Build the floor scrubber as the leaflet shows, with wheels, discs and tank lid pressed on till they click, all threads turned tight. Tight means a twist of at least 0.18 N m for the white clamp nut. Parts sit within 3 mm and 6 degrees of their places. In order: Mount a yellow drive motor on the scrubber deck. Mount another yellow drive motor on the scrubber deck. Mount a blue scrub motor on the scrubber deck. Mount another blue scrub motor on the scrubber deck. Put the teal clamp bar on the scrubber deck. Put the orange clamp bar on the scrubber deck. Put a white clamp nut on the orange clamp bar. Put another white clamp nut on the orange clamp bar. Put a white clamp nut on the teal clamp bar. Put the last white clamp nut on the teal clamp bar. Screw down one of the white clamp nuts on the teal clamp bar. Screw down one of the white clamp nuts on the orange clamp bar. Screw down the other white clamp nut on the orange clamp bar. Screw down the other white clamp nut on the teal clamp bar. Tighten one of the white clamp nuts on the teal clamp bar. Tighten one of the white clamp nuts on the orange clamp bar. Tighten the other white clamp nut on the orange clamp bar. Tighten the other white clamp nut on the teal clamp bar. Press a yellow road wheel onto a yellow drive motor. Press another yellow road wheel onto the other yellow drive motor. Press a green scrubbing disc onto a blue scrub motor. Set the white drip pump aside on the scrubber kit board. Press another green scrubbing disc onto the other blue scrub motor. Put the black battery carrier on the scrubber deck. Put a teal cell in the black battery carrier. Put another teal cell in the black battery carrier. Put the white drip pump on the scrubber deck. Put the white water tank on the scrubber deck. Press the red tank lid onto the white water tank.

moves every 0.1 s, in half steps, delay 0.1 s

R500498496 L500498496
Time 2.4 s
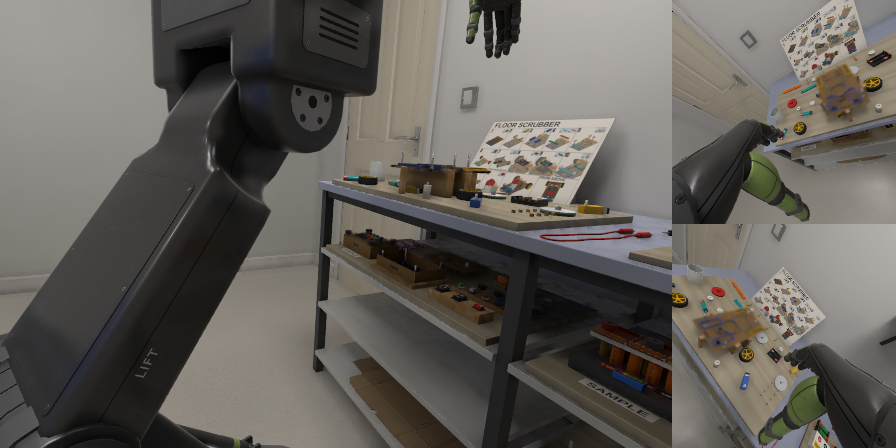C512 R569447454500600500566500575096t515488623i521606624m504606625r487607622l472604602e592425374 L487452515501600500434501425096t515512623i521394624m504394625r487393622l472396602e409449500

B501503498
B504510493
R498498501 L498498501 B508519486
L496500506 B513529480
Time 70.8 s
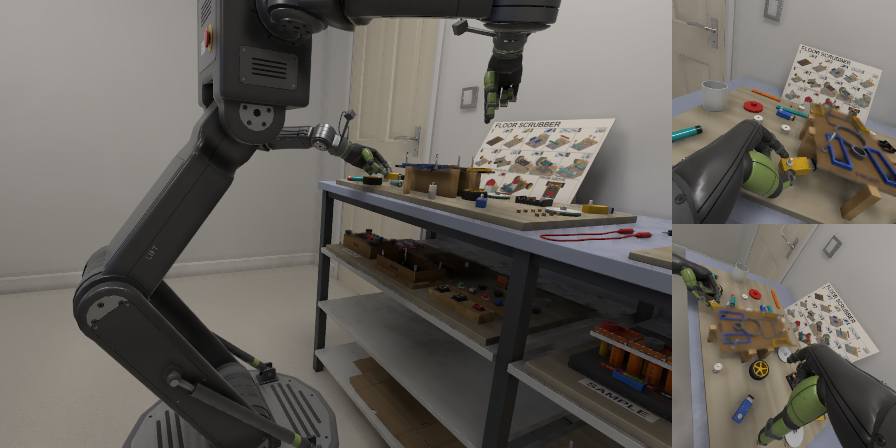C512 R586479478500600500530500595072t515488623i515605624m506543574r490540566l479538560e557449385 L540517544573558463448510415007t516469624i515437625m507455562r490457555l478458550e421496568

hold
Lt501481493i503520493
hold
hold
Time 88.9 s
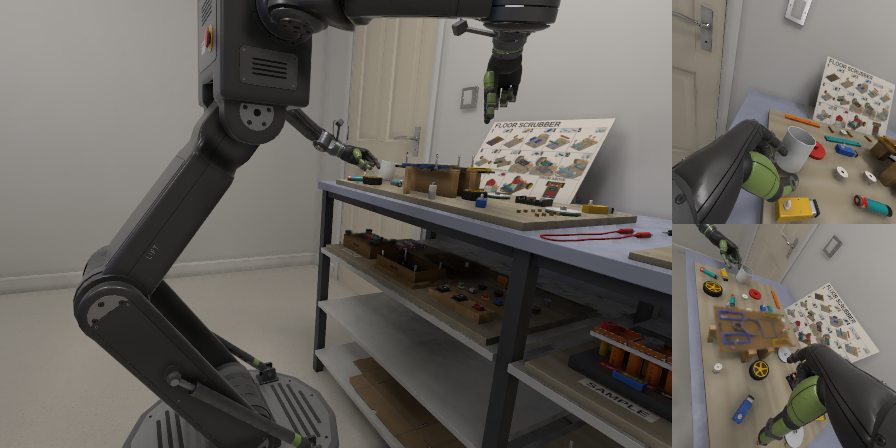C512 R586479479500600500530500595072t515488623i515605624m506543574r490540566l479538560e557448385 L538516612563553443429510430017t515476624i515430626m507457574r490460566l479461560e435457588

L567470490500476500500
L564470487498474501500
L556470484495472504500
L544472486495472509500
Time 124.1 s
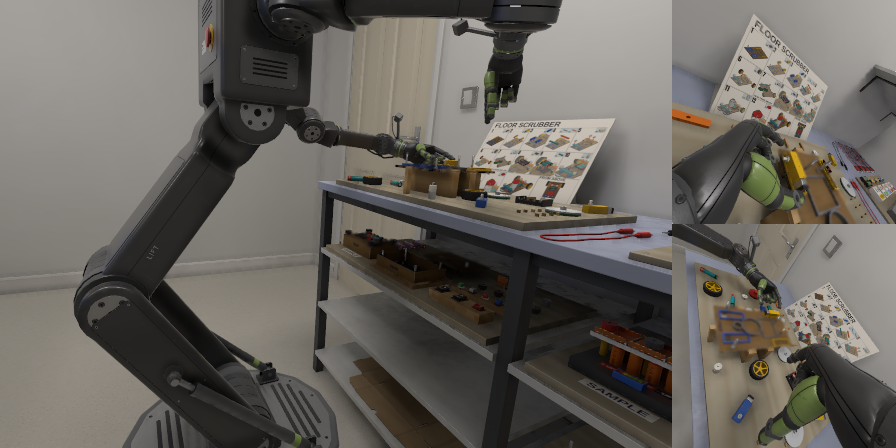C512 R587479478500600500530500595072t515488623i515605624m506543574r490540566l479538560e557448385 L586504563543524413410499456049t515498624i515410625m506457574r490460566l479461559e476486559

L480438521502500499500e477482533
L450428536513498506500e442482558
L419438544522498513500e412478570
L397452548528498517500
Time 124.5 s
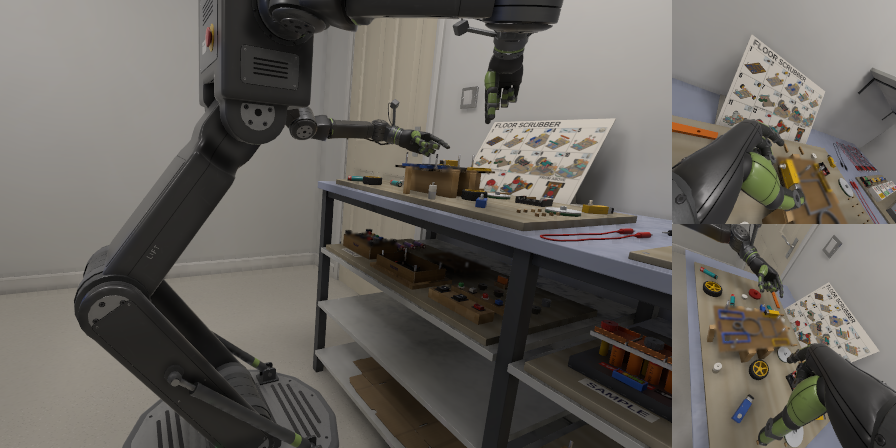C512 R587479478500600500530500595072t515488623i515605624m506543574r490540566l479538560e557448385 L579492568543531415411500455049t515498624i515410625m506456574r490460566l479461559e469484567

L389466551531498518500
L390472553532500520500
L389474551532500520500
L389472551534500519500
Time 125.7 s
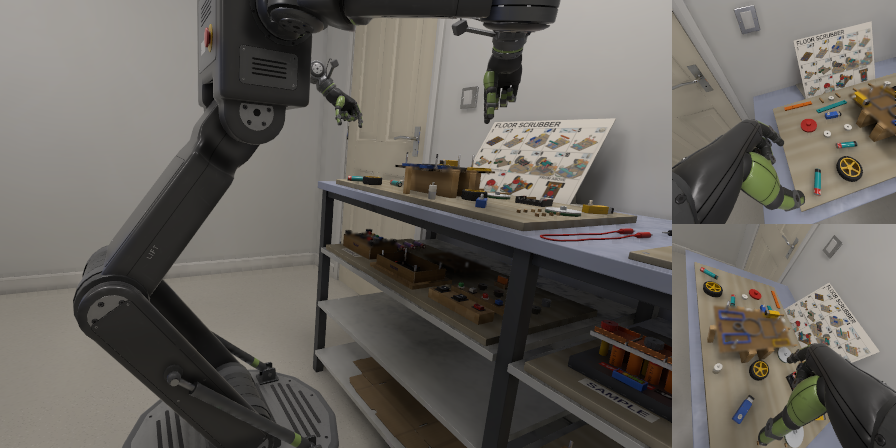C512 R586479479500600500530500595072t515488623i515605624m506543574r490540566l479538560e557448385 L507478605520592465414499448049t515498624i515410625m506456574r490460566l479461559e409452585

L392476548532498520500
L392476548534498519500
L400478545531498518500e444442464
L417482536525498514500
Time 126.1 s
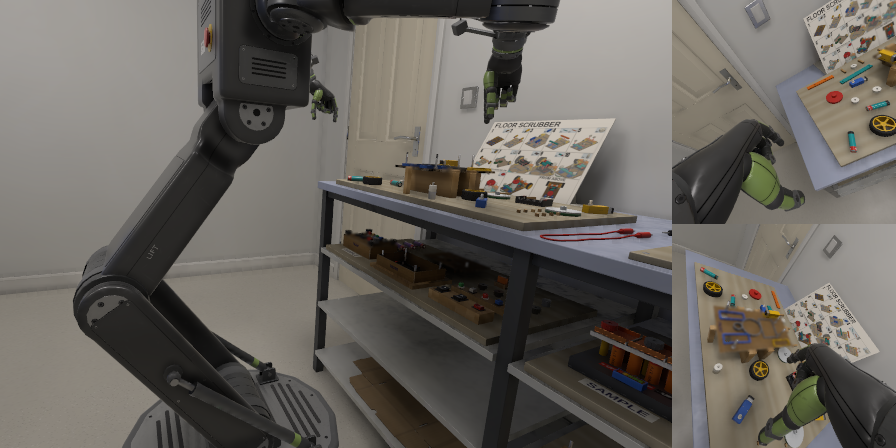C512 R586479479500600500530500595072t515488623i515605624m506543574r490540566l479539560e557448385 L484474618506599489415499447049t515498624i515410625m506456574r490460566l479461559e394436579

L443488525517500510500
L470494512509500507500
L492496501
hold
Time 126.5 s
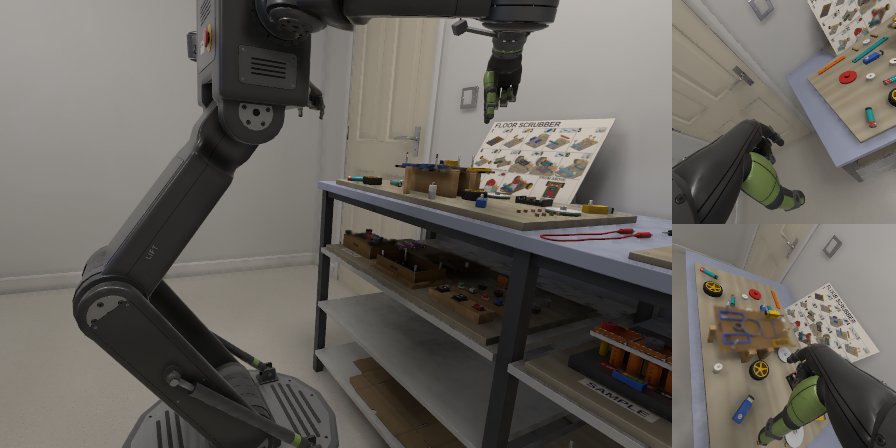C512 R586479479500600500530500595072t515488623i515605624m506543574r490540566l479538560e557449385 L473472623500600500416500446049t515498624i515410625m506456574r490460566l479461559e387430574

hold
hold
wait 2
L500496496
hold
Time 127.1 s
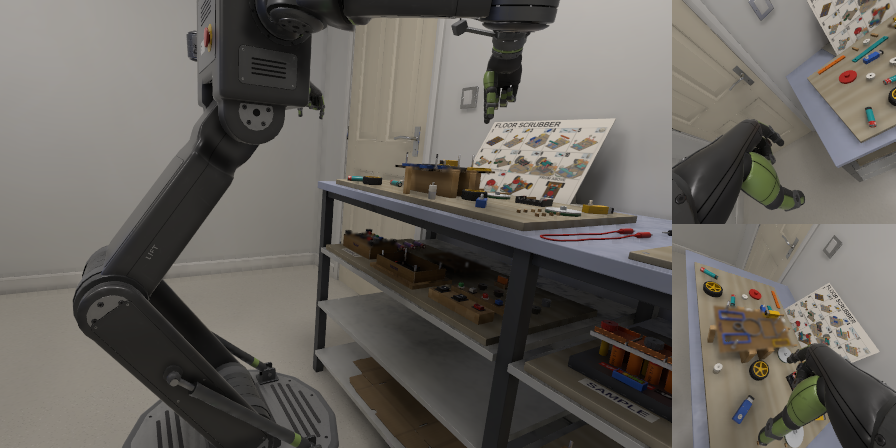C512 R586479479500600500530500595072t515488623i515605624m506543574r490540566l479538560e557448385 L473472623500600500416500446049t515498624i515410625m506456574r490460566l479461559e387430574

hold
hold
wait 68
L474504521500518500500
L447514545500538500500
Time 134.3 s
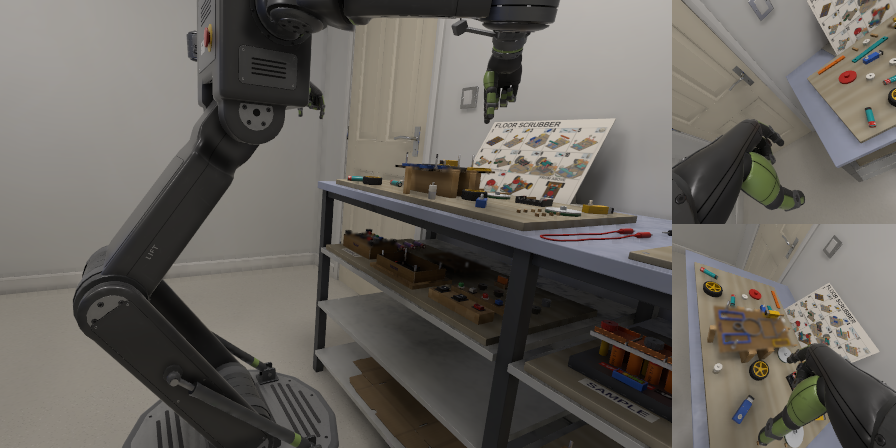C512 R586479479500600500530500595072t515488623i515605624m506543574r490540566l479538560e557448385 L473472623500600500415500448049t515498624i515410625m506456574r490460566l479461559e387430574

L430518561500550500500
L424520568500556500500
L429520565500554500500
L440516555502548499500
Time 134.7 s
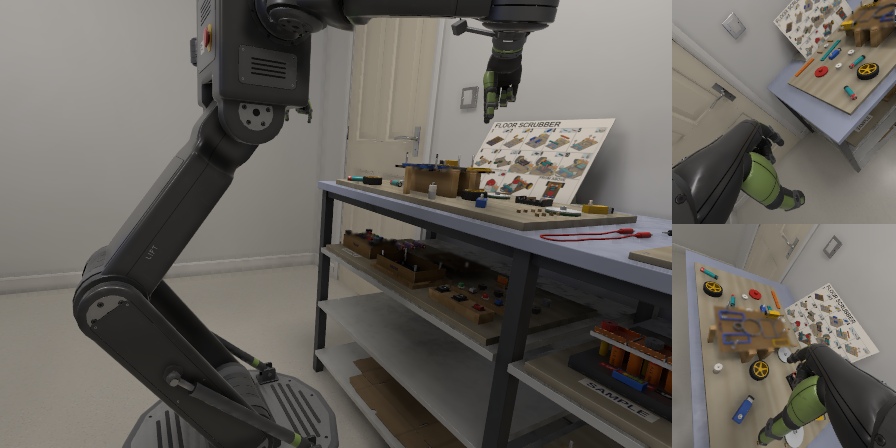C512 R586479479500600500530500595072t515488623i515605624m506543574r490540566l479538560e557448385 L458476638500600499402500482049t515498624i515410625m506456574r490460566l479461559e388434576

L445514550503542501500
L450510542503536501500
L463510530501528502500
L469506525501520502500
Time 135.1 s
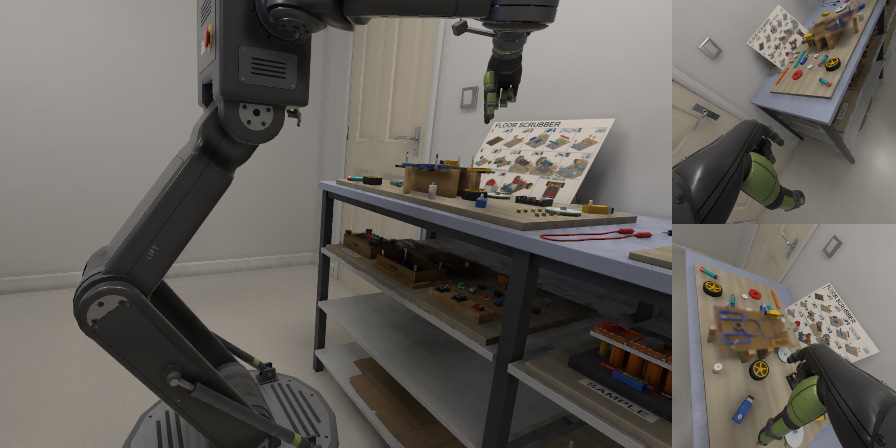C512 R586479479500600500530500595072t515488623i515605624m506543574r490540566l479538560e557449385 L447480648501600500401501512049t515498624i515410625m506456574r490460566l479461559e402444584

L476504516501516502500
L488500503501510502500
L495498498502504504500
hold
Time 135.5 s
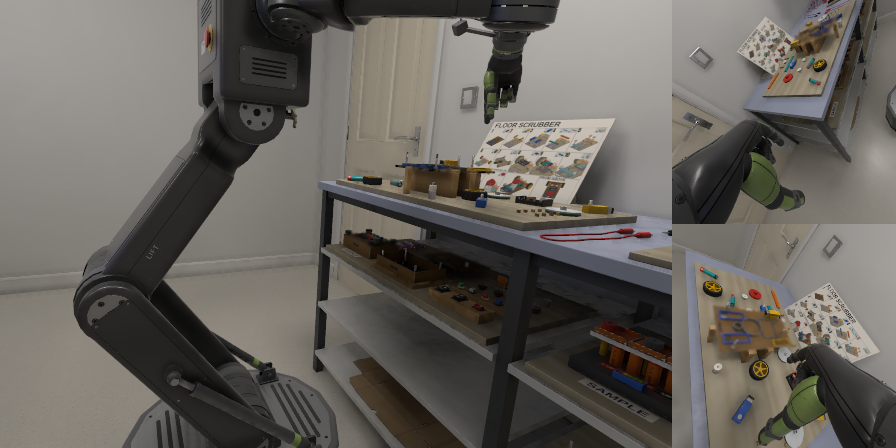C512 R587479479500600500530500595072t515488623i515605624m506543574r490540566l479538560e557448385 L444481652501600500402501522049t515498624i515410625m506456574r490460566l479461559e416444588

hold
hold
hold
L498496496500500500500
hold
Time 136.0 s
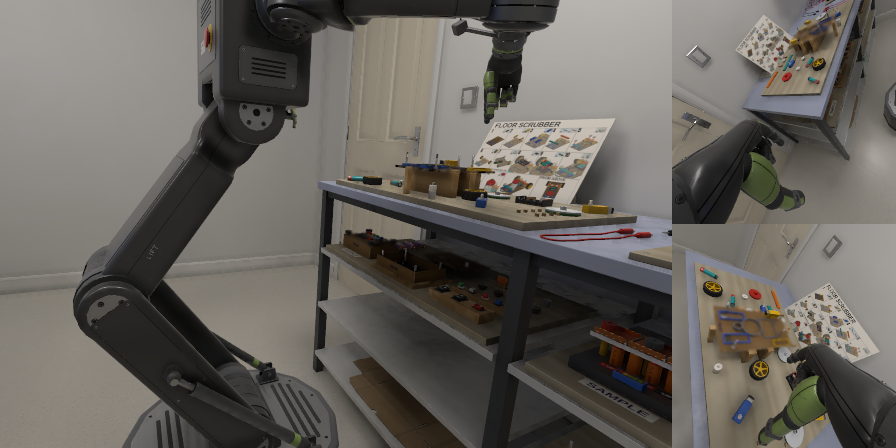C512 R586479479500600500530500595072t515488623i515605624m506543574r490540566l479538560e557448385 L444481652500600500402500522049t515498624i515410625m506456574r490460566l479461559e417444588

hold
L500498496
hold
hold
hold
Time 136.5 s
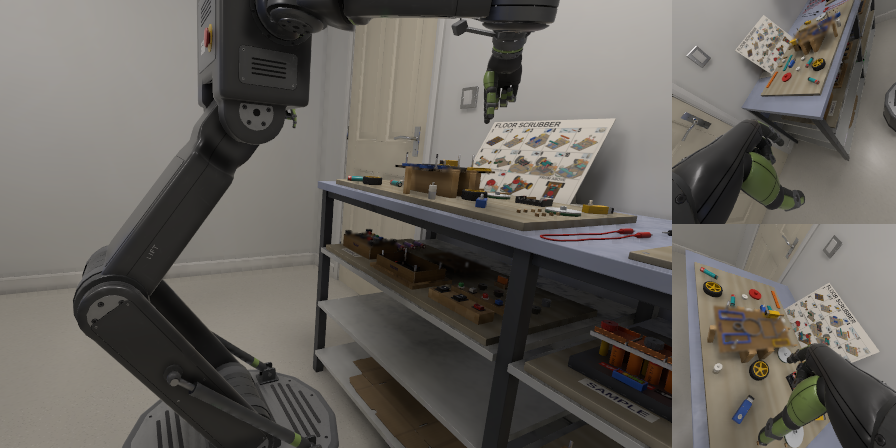C512 R586479479500600500530500595072t515488623i515605624m506543574r490540566l479538560e557448385 L444481652500600500402500522049t515498624i515410625m506456574r490460566l479461559e417444588

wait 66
L493498492502490506500
L488498486504482509500
L481496475503476514500
L480494467505466517500
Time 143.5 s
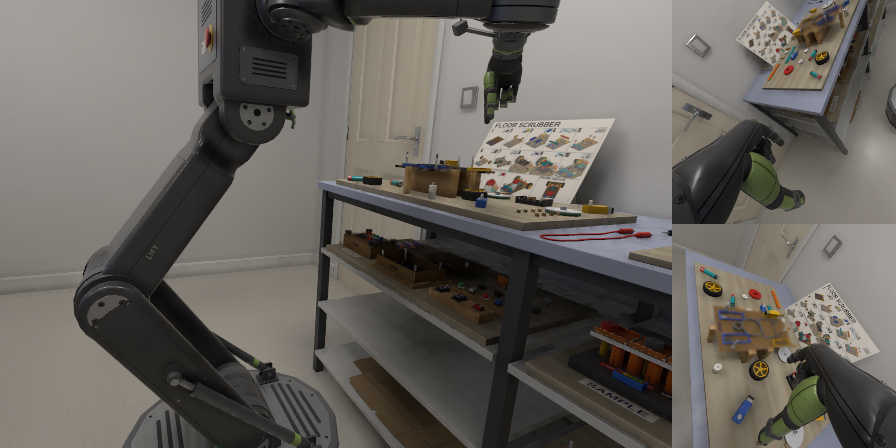C512 R586479479500600500530500595072t515488623i515605624m506543574r490540566l479538560e557448385 L442481650495600502401494513049t515498624i515410625m506456574r490460566l479461559e409446586

L478496461506458521500e406432454
L476498456506452526500e427430452
L472500453507446527500e443436454
L470500454508444529500
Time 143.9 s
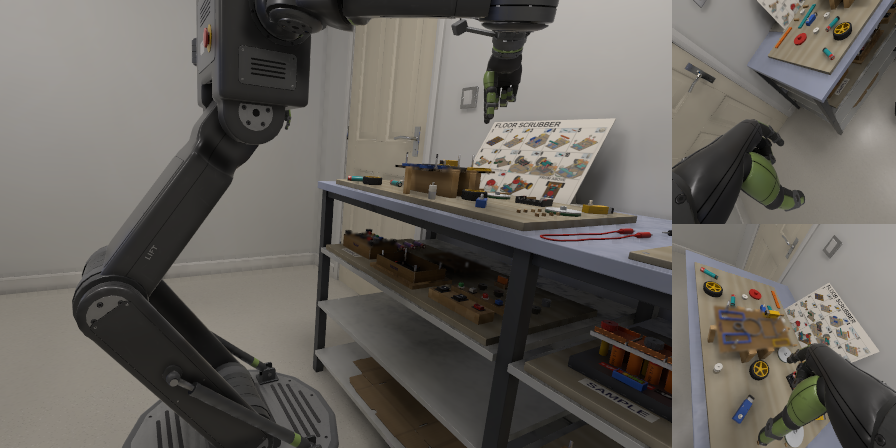C512 R586479478500600500530500595072t515488623i515605624m506543574r490540566l479538560e557449385 L436481642476597501405477480049t515498624i515410625m506456574r490460566l479461559e389434577

L469498456508446529500
L467498457508446529500
L467498457508444529500
L470498458508444529500
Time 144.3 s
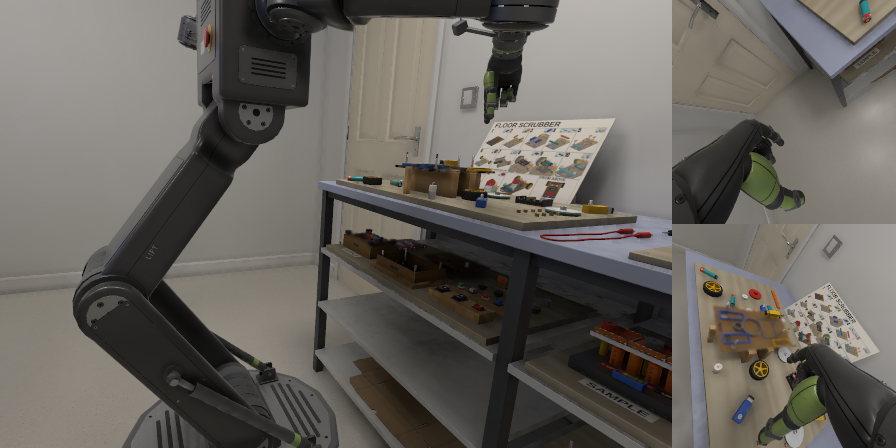C512 R586479479500600500530500595072t515488623i515605624m506543574r490540566l479538560e557449385 L428481633456590493428460443049t515498624i515410625m506456574r490460566l479461559e383421569

L468498459508446531500
L468498459508446531500
L468500459508444529500
L466500458508444529500
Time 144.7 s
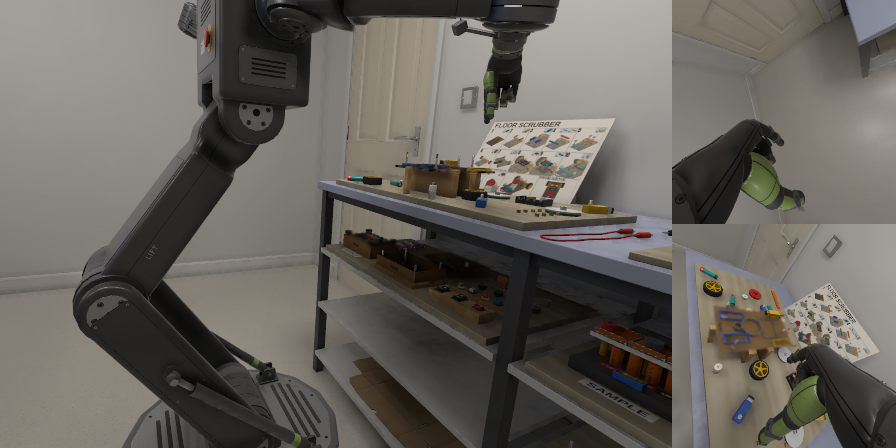C512 R586479479500600500530500595072t515488623i515605624m506543574r490540566l479538560e557449385 L421481624443579477467452419049t515498624i515410625m506456574r490460566l479461559e385413567

L466498460506446530500
L467498462506450530500e527486513
L471500466506456526500e528482510
L478498472506466519500
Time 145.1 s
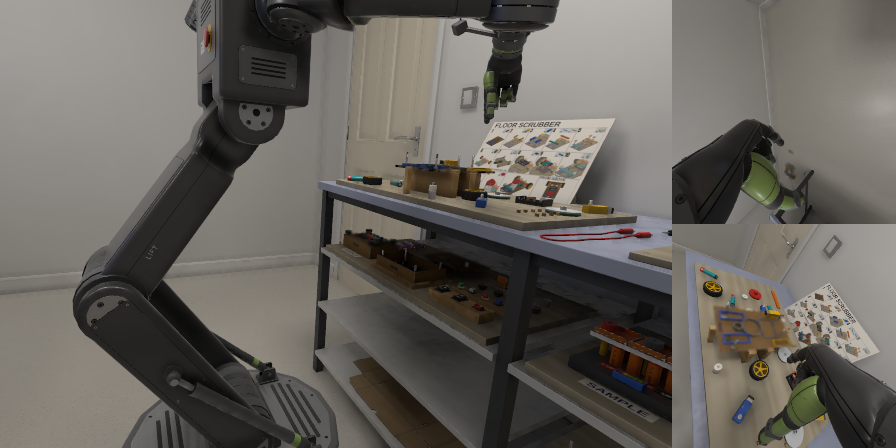C512 R586479479500600500530500595072t515488623i515605624m506543574r490540566l479538560e557448385 L414481615440568458511454412049t515498624i515410625m506456574r490460566l479461559e389410569

L484498481503476512500
L491498489500488506500
hold
hold
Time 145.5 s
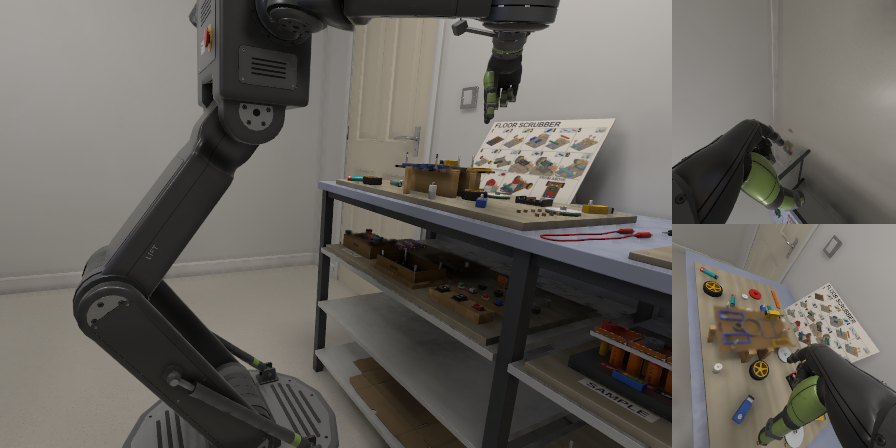C512 R586479479500600500530500595072t515488623i515605624m506543574r490540566l479538560e557448385 L411482612442564450528458414049t515498624i515410625m506456574r490460566l479461559e392408570

hold
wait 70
L536494492509518496500
L575490487517536493500
L604486484522548491500
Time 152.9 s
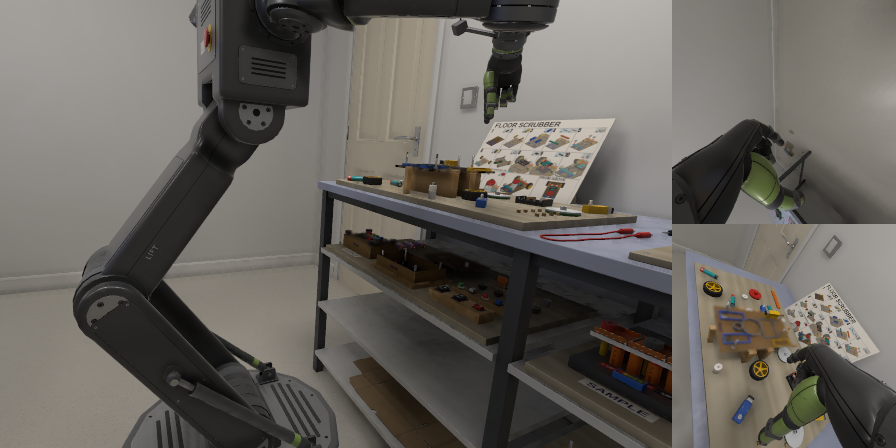C512 R586479479500600500530500595072t515488623i515605624m506543574r490540566l479538560e557449385 L414481612440566454523459412049t515498624i515410625m506456574r490460566l479461559e393408570

L619486480526554489500
L625486479528558489500
L624486480528560489500e528518525
L619486480528560489500e534514525
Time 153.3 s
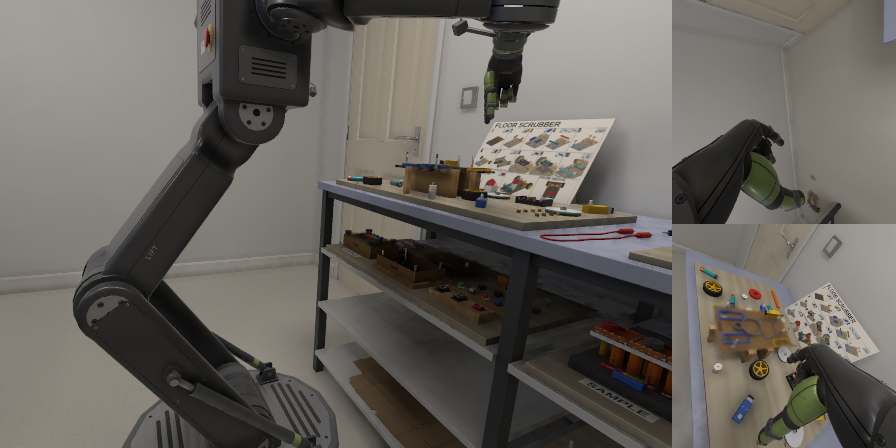C512 R587479479500600500530500595072t515488623i515605624m506543574r490540566l479538560e557449385 L438479610434575493484477404049t515498624i515410625m506456574r490460566l479461559e396410573

L613488480526556489500e538510524
L591492485520546492500e535504518
L566494488514534492500
L535496495507518495500
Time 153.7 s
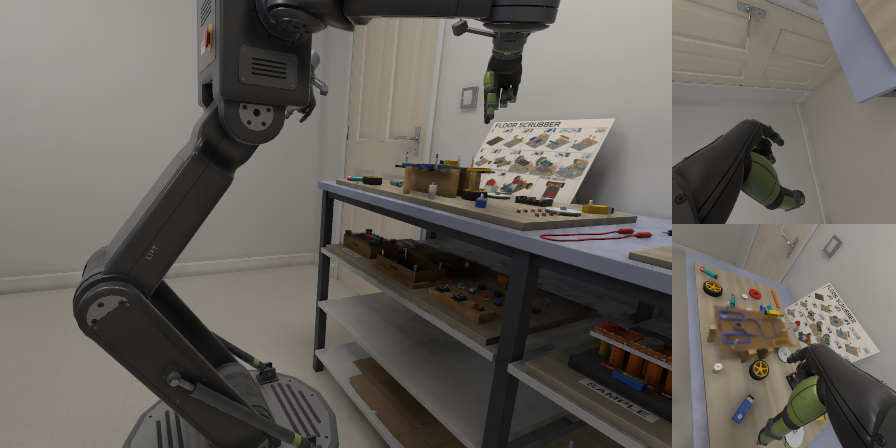C512 R586479479500600500530500595072t515488623i515605624m506543574r490540566l479538560e557449385 L462477607444577532446496416049t515498624i515410625m506456574r490460566l479461559e403412578

L510498498
hold
hold
hold
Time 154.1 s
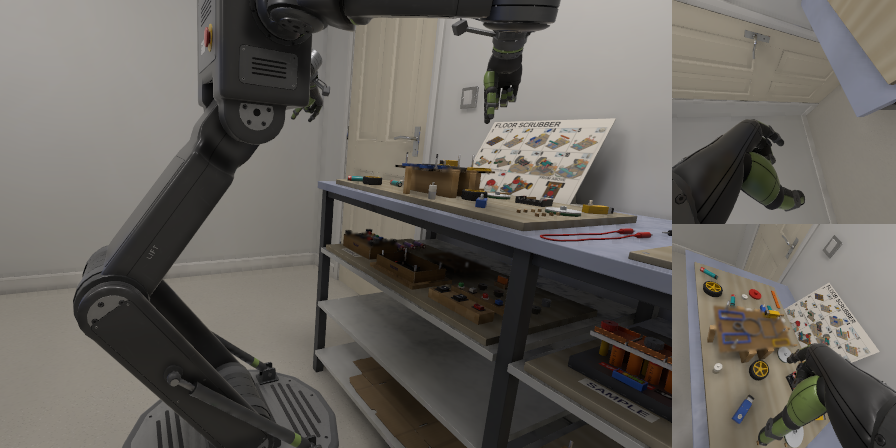C512 R586479479500600500530500595072t515488623i515605624m506543574r490540566l479538560e557448385 L467476607449577539439500421049t515498624i515410625m506456574r490460566l479461559e405412578

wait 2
L497500499
hold
L497498499
hold
